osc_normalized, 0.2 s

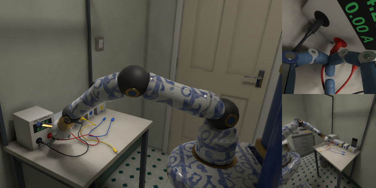R 753 -108 40, 56 -38 -73, -20 -92 33, 1, tips 0 -9 131, 7 3 130, -6 5 131. Base. Camera 288 668 564, 8 -94 -33, -99 -11 5

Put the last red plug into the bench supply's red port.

[-0.023, 0.017, 0.017, 0.000, 0.000, 0.000, 0.70, 0.000, -0.026, 0.006, 0.027, 0.015, 0.010, -0.043, 0.023, 0.013, 0.000, 0.000, 0.000]
